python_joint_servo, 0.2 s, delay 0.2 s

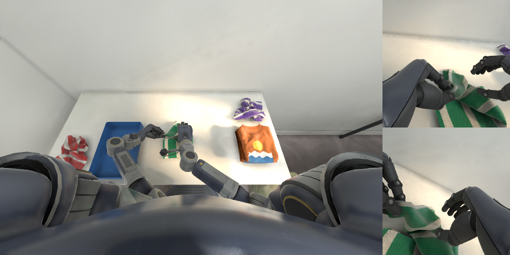R joints -19 -5 -36 89 -62 -48 86, 413 66 96, 44 21 -87, 89 -4 44, 35, tips 15 22 125, 21 72 126, 4 71 125, -13 71 122, -28 74 109. L joints 84 -13 -43 92 51 -83 -32, 397 161 95, 0 -77 -64, -100 0 0, 0, tips 17 -37 125, 21 -51 126, 9 -53 127, -13 -47 122, -27 -49 110. Torso joints 704. Base. Head 0 62. Camera 96 0 746, 47 0 -88, 0 -100 0
right.servo_j([-0.326, -0.081, -0.628, 1.558, -1.090, -0.840, 1.492])
right.gripper.move(0.035)
right.move_thumb(0.015, 0.022, 0.125)
right.move_index(0.021, 0.072, 0.126)
right.move_middle(0.004, 0.071, 0.125)
right.move_ring(-0.013, 0.071, 0.122)
right.move_little(-0.028, 0.074, 0.109)
left.servo_j([1.473, -0.232, -0.744, 1.610, 0.887, -1.454, -0.552])
left.gripper.move(0.000)
left.move_thumb(0.017, -0.037, 0.125)
left.move_index(0.021, -0.051, 0.126)
left.move_middle(0.009, -0.053, 0.127)
left.move_ring(-0.013, -0.047, 0.122)
left.move_little(-0.027, -0.049, 0.110)
torso.move(0.704)
base.move(0.000, 0.000, 0.000)
head.move(-0.001, 1.081)

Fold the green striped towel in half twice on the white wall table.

right.servo_j([-0.275, -0.114, -0.469, 1.726, -0.554, -0.684, 0.798])
right.move_index(0.022, 0.072, 0.126)
right.move_middle(0.004, 0.072, 0.126)
right.move_ring(-0.013, 0.072, 0.122)
right.move_little(-0.027, 0.073, 0.109)
left.servo_j([1.473, -0.231, -0.745, 1.609, 0.887, -1.453, -0.551])
left.gripper.move(0.001)
left.move_thumb(0.021, -0.078, 0.103)
left.move_index(0.018, -0.027, 0.114)
left.move_middle(0.005, -0.038, 0.119)
